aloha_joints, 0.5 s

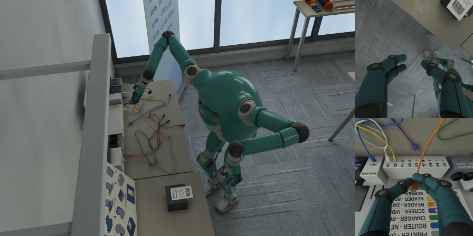R joints 87 127 -84 138 63 -52 -14, 392 -479 943, 49 -25 -83, 45 89 0, 4, tips 0 -10 145, 12 5 143, -12 16 148. L joints 84 115 -61 122 -69 82 -60, 361 405 986, 1 -5 -100, 1 -100 5, 30, tips 0 24 145, 12 -23 146, -12 -23 146. Torso joints 431. Base. Camera 1098 1029 2312, -42 -59 -69, -79 61 -5
[1.461, 2.007, -1.057, 2.124, -1.196, 1.429, -1.045, 0.24, 0.000, 0.024, 0.145, 0.012, -0.023, 0.146, -0.012, -0.023, 0.146, 1.522, 2.211, -1.460, 2.406, 1.095, -0.915, -0.246, 0.03, 0.000, -0.010, 0.145, 0.012, 0.005, 0.143, -0.012, 0.016, 0.148, 0.431, 0.000, 0.000, 0.000]

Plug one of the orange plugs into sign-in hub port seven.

[1.461, 2.007, -1.057, 2.125, -1.196, 1.429, -1.045, 0.24, 0.000, 0.024, 0.145, 0.012, -0.023, 0.146, -0.012, -0.024, 0.146, 1.379, 1.928, -1.543, 1.904, 1.649, -0.907, -0.824, 0.00, 0.000, 0.000, 0.140, 0.012, 0.005, 0.143, -0.012, 0.003, 0.143, 0.431, 0.000, 0.000, 0.000]
